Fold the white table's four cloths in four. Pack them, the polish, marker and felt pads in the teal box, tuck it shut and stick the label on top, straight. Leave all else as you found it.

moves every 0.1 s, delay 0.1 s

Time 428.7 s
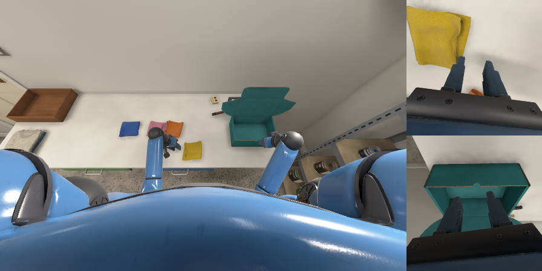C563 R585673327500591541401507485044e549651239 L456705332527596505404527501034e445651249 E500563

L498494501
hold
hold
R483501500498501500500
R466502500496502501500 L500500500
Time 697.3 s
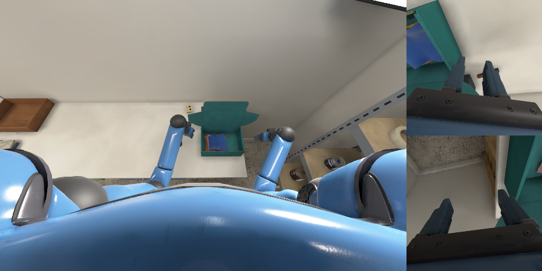C563 R592690341500592538400500501080e555651249 L475691348512597521410501544035e448650260 E500563

R498506503503500500500 L468508510503514499500
R498507503503500500500 L472509511502513499500
R499507504503500500500 L478509513502513499500
R499507504504500500500 L484510515503514500500
R498508504504498500500 L489512517502514500500
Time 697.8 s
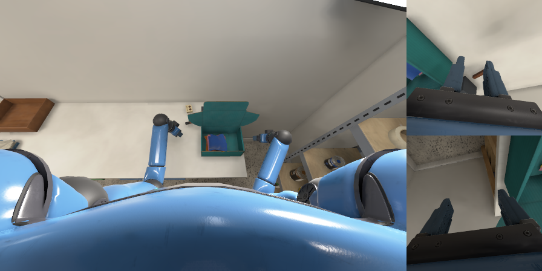C563 R591694343500590544400500501080e554651247 L459696355520595522425501566035e445650262 E500563

R498508505504497500500 L493513521501515499503
R498508505505497500500 L494515527501516499500
R497509505505496500500 L496518532501516499500
R497510505504496500500 L497520535501515499500
R498509506504497500500 L498519536501514499500
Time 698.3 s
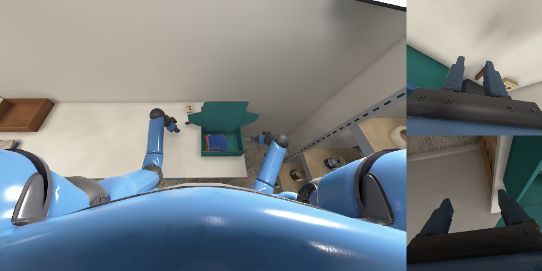C563 R589699346497586552400500494080e553651246 L455706370529594516450500587038e442643283 E500563

R499506504503498500500 L499512523501509499500
L500504507
hold
hold
hold
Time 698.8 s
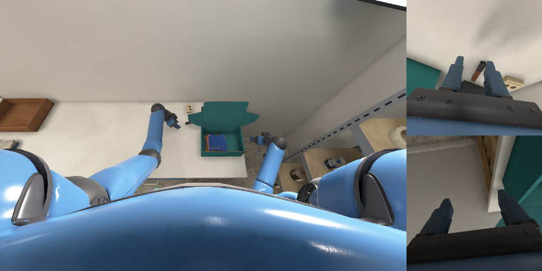C563 R589701347496584554400500492080e553651245 L454710378532594514460500592038e441639291 E500563

hold
hold
hold
hold
hold
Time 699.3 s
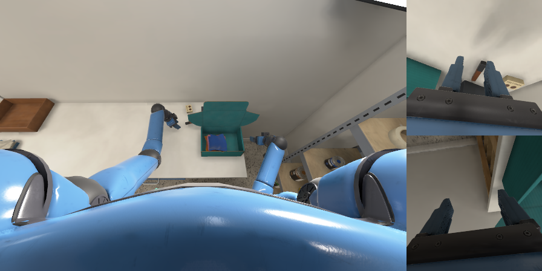C563 R589701347496584554400500492080e553651245 L454710378532594514460500591038e441639291 E500563

R499499499
Re500505500 L500499500e500505499
R500499500e500509500 Le500509499
Re500511501 L500499500e500512498
Re501512501 Le500513498
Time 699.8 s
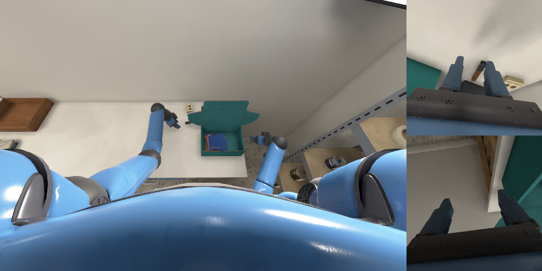C563 R589699347496584554400500492080e553651245 L454708378532594514460500591038e442639291 E500563

Re501514501 Le500515498
Re501515501 Le500516499
Re501517502 Le500518499
Re501519503 Le500519500
Re502520503 Le500520500
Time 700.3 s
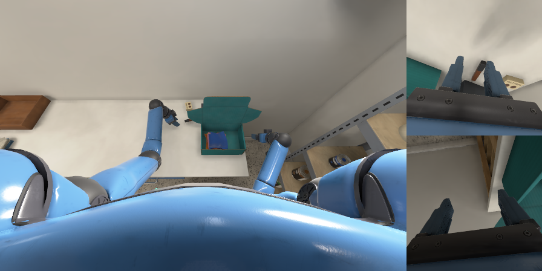C563 R589691347496584554400500492080e553651246 L454700378531594514460500591038e442640290 E500563

Re502520504 Le500520501
Re502520504 L500499500e500519501
Re503520505 Le500519502
Re503520506 Le500519502
Re503520506 Le500519503
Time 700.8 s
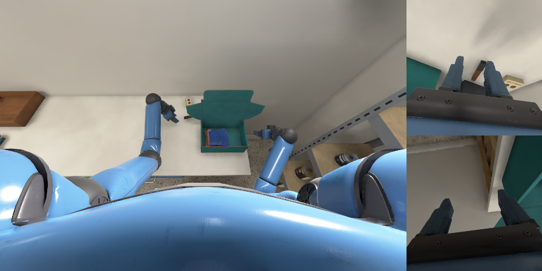C563 R589680347496584554400500492080e554651247 L454689378531594514459500591038e442640290 E500563

Re503520506 Le500518503
Re504520507 Le500518504
Re504520508 Le500518504
R500500500e504520508 L500500500e500518504
Re504517507 Le500515504
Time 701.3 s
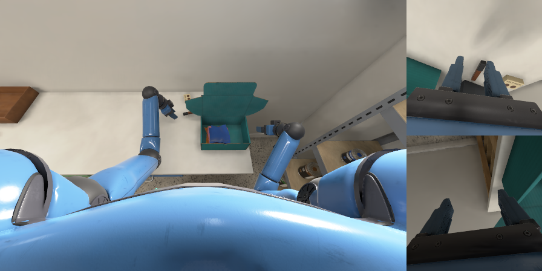C563 R589669347496584554400500492080e556651251 L454677378531594514459500591038e441639291 E500563

Re504514506 L500500500e500512504
R500500500e503511506 Le500510503
Re502509504 Le500508503
hold
R500501500e501504502 L500501500e500504501
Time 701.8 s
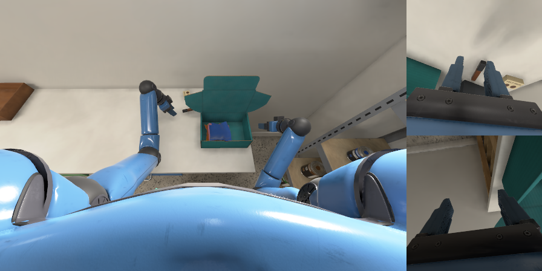C563 R589661347496584554400500492080e558651254 L454669378531594514459500591038e441638293 E500563

hold
R500500500
hold
hold
L500500499
hold
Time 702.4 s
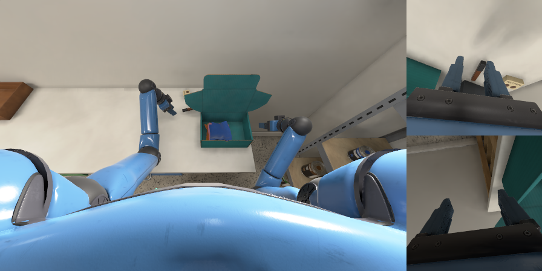C563 R589660347496584554400500492080e558651255 L454669378532594514460500591038e441638294 E500563

hold
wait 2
L507503509500502500500
L514507517500504500500
L516508519500504501500
L516508518500504501500
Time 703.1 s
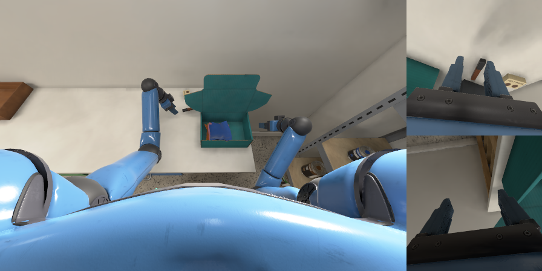C563 R589660347496584554400500492080e558651255 L457670382532594513462500593038e442636297 E500563

L515507516500504500500
L514506513500504500500
L513507511500504500500
L513507509501504500500
L513507508
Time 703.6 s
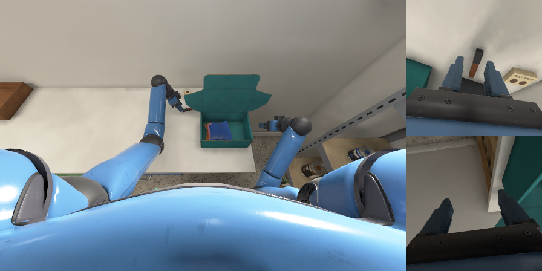C563 R589660347496584554400500492080e558651255 L465675390532594510470501595038e446630305 E500563

L513507507
L513507506
L512507504
L510507503
L509507503500500500500
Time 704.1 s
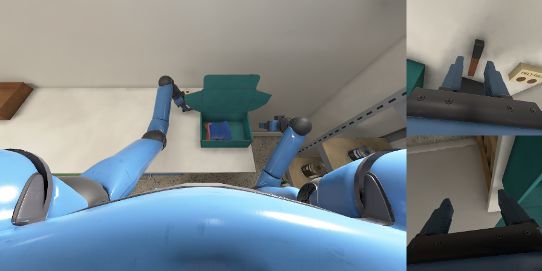C563 R589660347496584554400500492080e558651255 L473679393532594510471500596038e449627308 E500563

L507507502
L505507501
L504507501
L504508501
L503508501
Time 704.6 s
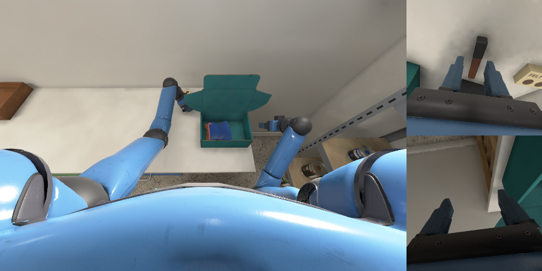C563 R589660347496584554400500492080e558651255 L476683394532594510471500596038e450626309 E500563

L502507500
hold
L500501500
hold
hold
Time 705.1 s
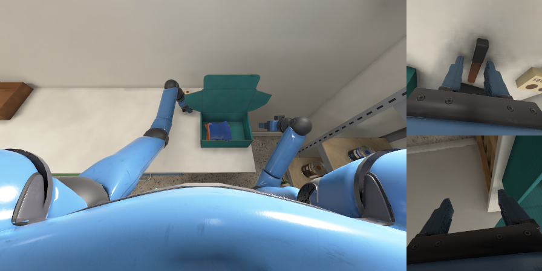C563 R589660347496584554400500492080e558651255 L477686395532594510472500596038e451625309 E500563

L500499500500500500496
hold
hold
L500500499500500500496
hold
L500500500500500500496
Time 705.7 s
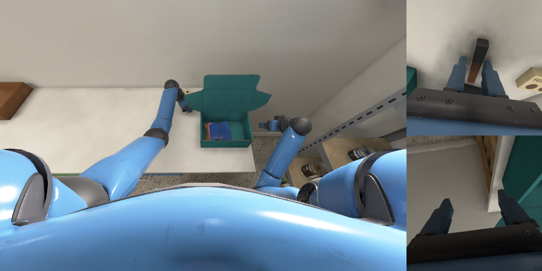C563 R589660347496584554400500492080e558651255 L477686395532594510472500596030e451625309 E500563

hold
hold
L500499500500500500496
hold
L500500500500500500496
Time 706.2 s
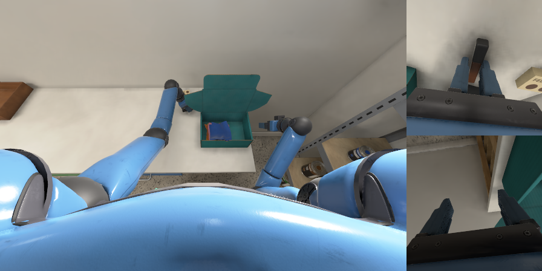C563 R589660347496584554400500492080e558651255 L477686395532594510472500596022e451625309 E500563

hold
L500499499500500500496
hold
L500500500
L500500500500500500496
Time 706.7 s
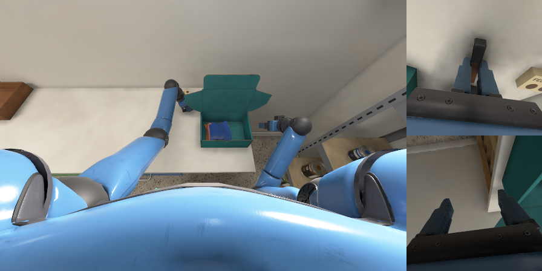C563 R589660347496584554400500492080e558651255 L477686395532594510472500596017e451625309 E500563

hold
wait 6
L497495499
L494490499
L492489498
L491489497
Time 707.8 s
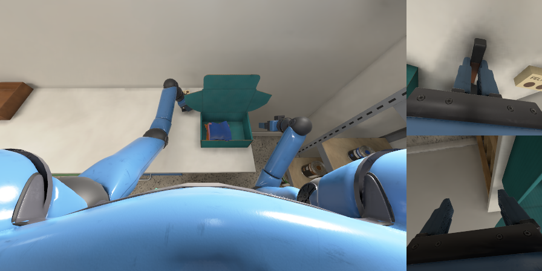C563 R589660347496584554400500492080e558651254 L476684394532594510471500596016e450626309 E500563

L490488497
L490487496
L487487493500497499500
L484487491500495499500
L481487487500494499500
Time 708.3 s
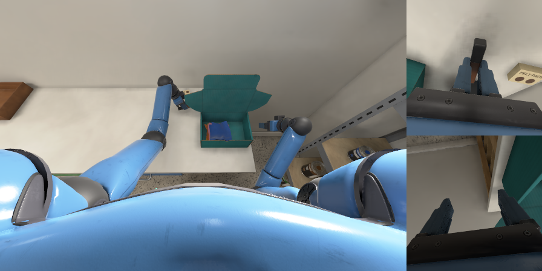C563 R589660347496584554400500492080e558651254 L470677392533594511470500595016e447628306 E500563

L479486483500494499500
L479487481500494499500
L481487480500494499500
L485487479500494499500
L491487479500493499500
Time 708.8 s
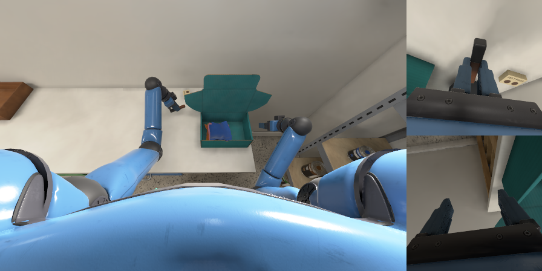C563 R589660347496584554400500492080e558651255 L459670383533593515459500591016e443636297 E500563

L496487479501491499500
L500487479501488499500
L502486478501487499500
L503486476500487499500
L504486476500487499500
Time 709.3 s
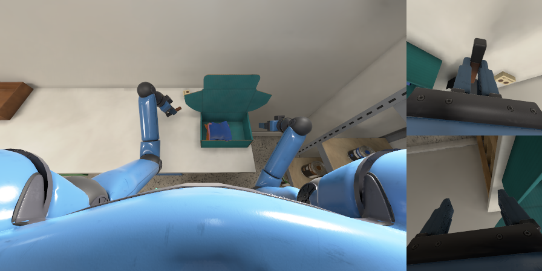C563 R589660347496584554400500492080e558651255 L457662371531592523442499581016e443642286 E500563

L505487476501487499500
L506488478501487499500
L507490479501486499500
L507492482501486499500
L509494485501487499500
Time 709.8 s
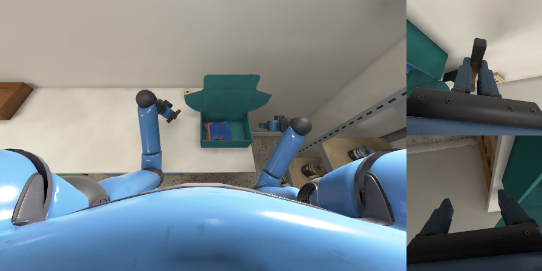C563 R589660347496584554400500492080e558651255 L460655359525591532422499563016e445647274 E500563

L514497487500487499500
L521498489500486499500
L530499490500486500500
L537499490500486500500
L542499491500485500500
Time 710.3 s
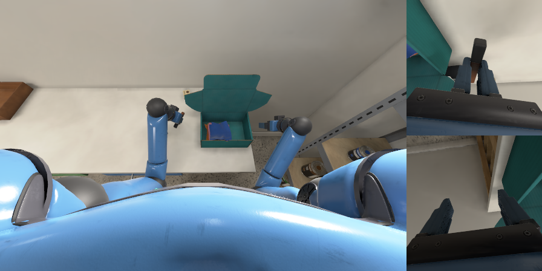C563 R589660347496584554400500492080e558651255 L470653351516591539408499540016e449649266 E500563

L544499493500485499500
L543500495500486499500
L540500497500487500500
L538502499499490501500
L536505501497493501500
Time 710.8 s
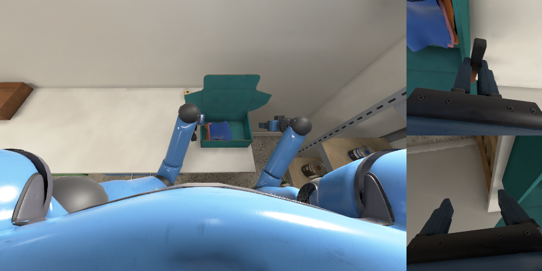C563 R589660347496584554400500492080e558651255 L493653348505591542401499514016e457648268 E500563

L534510503497495502500
L532513504497496502500
L526515503497496502500
L519515503497496502500
L512518503498498502500
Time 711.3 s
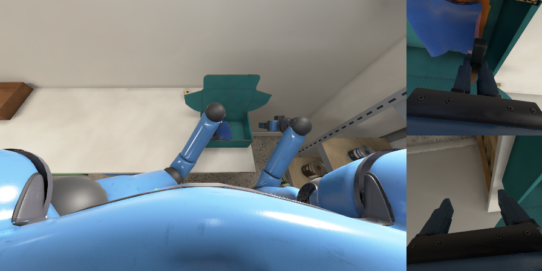C563 R589660347496584554400500492080e558651254 L510659349497593537400495503016e468644274 E500563

L506520502
L503523501499500501500
L502524501498500501500
L501522501498500501500
L501519501499500501500
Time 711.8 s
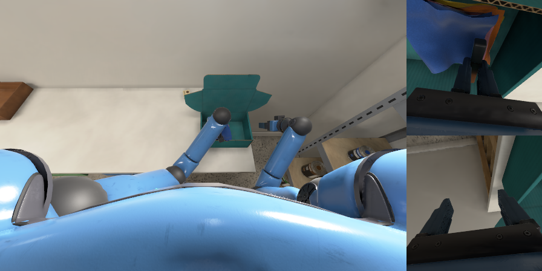C563 R589660347496584554400500492080e558651255 L515672350493594533400492501016e469643274 E500563

L501516500
L500512499
L500508499
L500506500
hold
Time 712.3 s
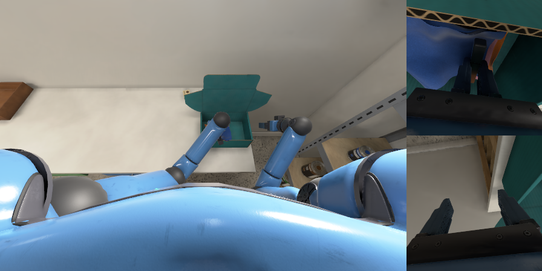C563 R589660347496584554400500492080e558651255 L515679350492594533400491501016e468644273 E500563

L500501500
hold
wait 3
L500500500500500501510
hold
L500500500500500500512
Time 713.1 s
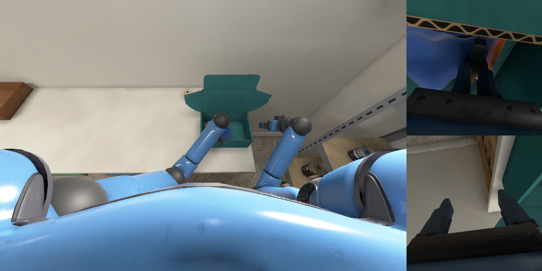C563 R589660347496584554400500492080e558651255 L515680350492594533400491501016e468644273 E500563

hold
hold
hold
hold
L500496500
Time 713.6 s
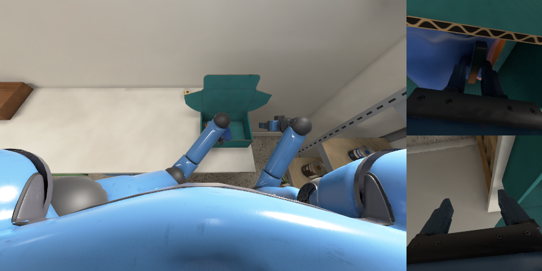C563 R589660347496584554400500492080e558651255 L515680350492594533400491501028e468644273 E500563

L500491499
L500485499
L500482498500500500504
L499481498501500499500
L498480498501500498506
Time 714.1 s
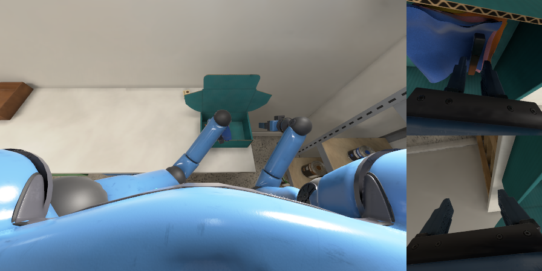C563 R589660347496584554400500492080e558651255 L515674350492594533400491501030e469644274 E500563

L496479498502500498500
L495478498502500498500
L493476497502500498500
L493476497502500498500
L495486498
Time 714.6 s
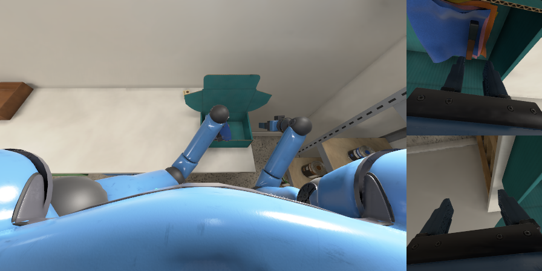C563 R589660347496584554400500492080e558651255 L512661348496593537400495501034e468644273 E500563

hold
L500499500
hold
L498499500501500500506
L487494499502501499500
L475490497502503498511
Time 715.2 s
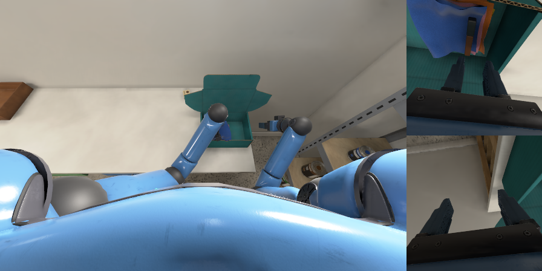C563 R589660347496584554400500492080e558651254 L511659348496593537400496501034e468644273 E500563

L469489497503503498500
L467490499503503499516
L467493500503503499500
L467496501503503499504
L463498503503503499500
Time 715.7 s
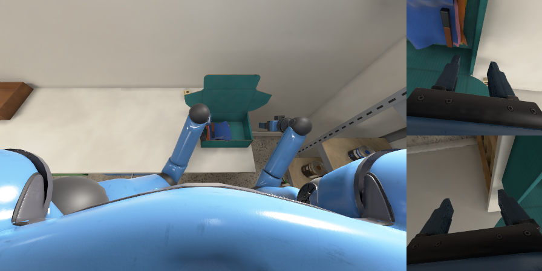C563 R589660347496584554400500492080e558651255 L495654348502591542400499506050e459647268 E500563

L459500506502502500504
L455502510502502500500
L452503514502502500504
L454503518502502500500
L460504521503502500504
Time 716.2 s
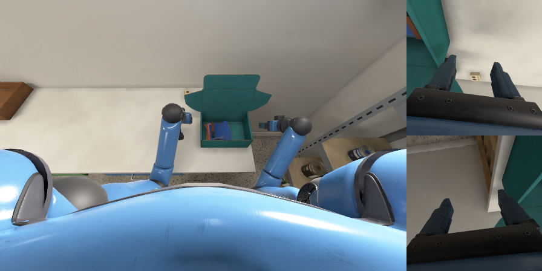C563 R589660347496584554400500492080e558651255 L472654352505589546401500511062e450649264 E500563

L470505522503502500500
L481505523502502500500
L491506527502500499500
L498507530501499499504
L501509535501499498500
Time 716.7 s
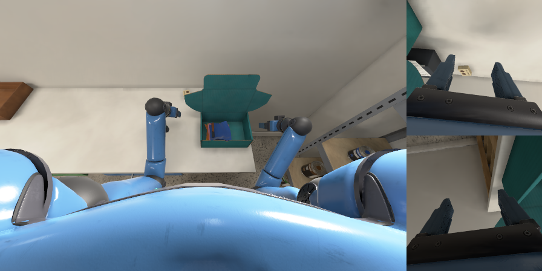C563 R589660347496584554400500492080e558651255 L457657365508587549401501514066e447648269 E500563

L501511539501498498500
L501512542501498498500
L501512542502499498504
L501512540502499497500
L502511537501499497500
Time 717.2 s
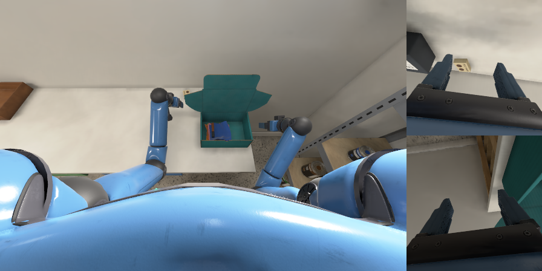C563 R589660347496584554400500492080e558651254 L458663387510585551401504512074e447643283 E500563

L503510534501498498500
L505510531501498499500
L508510529501498500500
L510510528501497500500
L512510526501497500500
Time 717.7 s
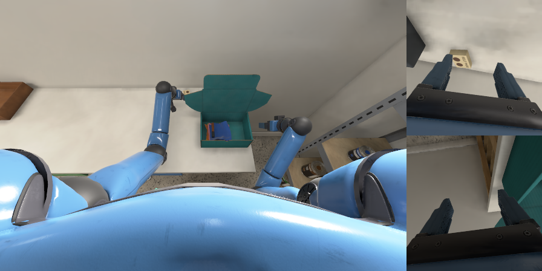C563 R589660347496584554400500492080e558651254 L460670406511584552401507509074e448636297 E500563

L514510525501498499500
L516509524501498499500
L516508521501498500500
L510505512
hold
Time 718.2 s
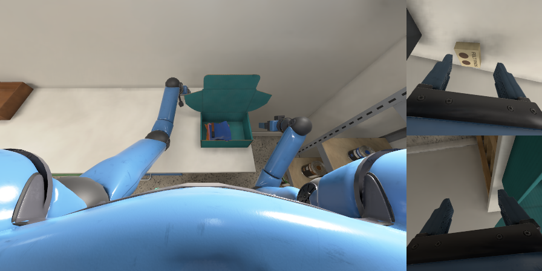C563 R589660347496584554400500492080e558651254 L468675419509584554400508505074e453626308 E500563

hold
hold
L502503504
L504506509
L505507510
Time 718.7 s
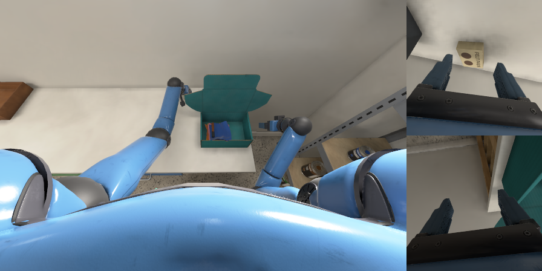C563 R589660347496584554400500492080e558651255 L469676421509584554400508505074e453625310 E500563

L504507509
L503507508
L502507507
L501508506
L501508506
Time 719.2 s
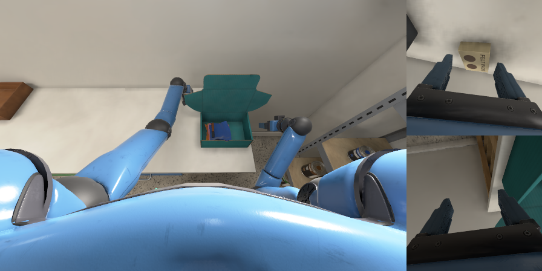C563 R589660347496584554400500492080e558651255 L471681426509584554400508505074e455618316 E500563

L501508506
L500507505
L500505502
hold
hold
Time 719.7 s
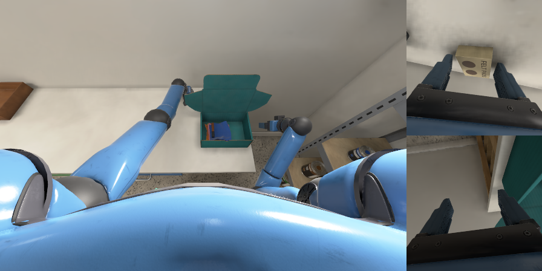C563 R589660347496584554400500492080e558651254 L471685428509584554400508505074e455610321 E500563

L500500500500499499497
L500500500500499499496
L500500500500500500500
L500500500500500500497
hold
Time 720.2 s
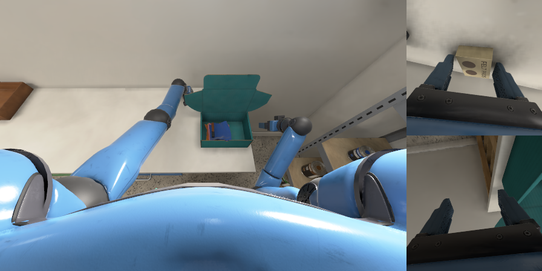C563 R589660347496584554400500492080e558651255 L471685429509583554400508504070e455610322 E500563

L500499500500500500497
hold
L500500500500500500497
hold
L500499500500500500497
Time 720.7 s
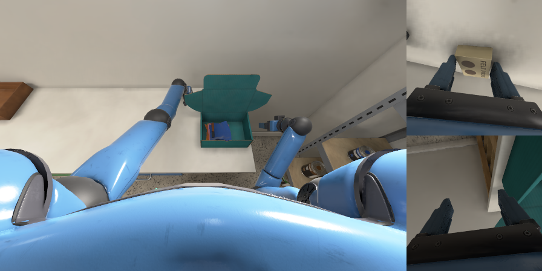C563 R589660347496584554400500492080e558651254 L471685428509584554400508504061e455610322 E500563

hold
L500500500500500500497
hold
L500500499500500500497
hold
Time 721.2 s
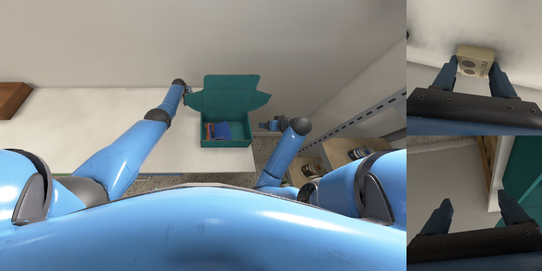C563 R589660347496584554400500492080e558651255 L471685429509584554400508504055e456610322 E500563

L500500500500500500497
hold
hold
hold
hold
L499493498
